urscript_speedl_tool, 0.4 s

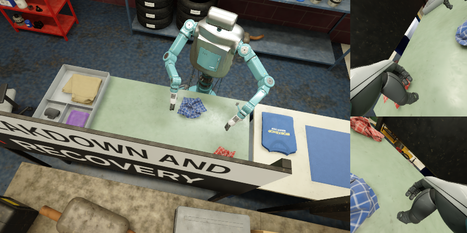R 57 1470 867, -1 100 -3, -23 -3 -97, 46, tips 15 16 125, 21 77 125, 4 77 125. L 494 1446 678, -2 100 -3, 77 3 64, 34, tips 15 -22 124, 21 -71 125, 4 -71 125. Base. Camera 1585, 4 89 46, 100 -5 0

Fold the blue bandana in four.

speedl(in_tool([0.032, -0.080, 0.003, -0.01, 0.00, -0.21]), a=5) # right
rq_move(135) # right
set_thumb([0.000, 0.000, 0.000]) # right
set_index([0.000, 0.000, 0.000]) # right
set_middle([0.000, 0.000, 0.000]) # right
speedl(in_tool([0.168, 0.020, 0.011, 0.00, 0.00, 0.24]), a=5) # left
rq_move(161) # left
set_thumb([0.000, 0.000, 0.000]) # left
set_index([0.000, -0.002, 0.000]) # left
set_middle([0.000, -0.002, 0.000]) # left
set_base([0.000, 0.000, 0.000])
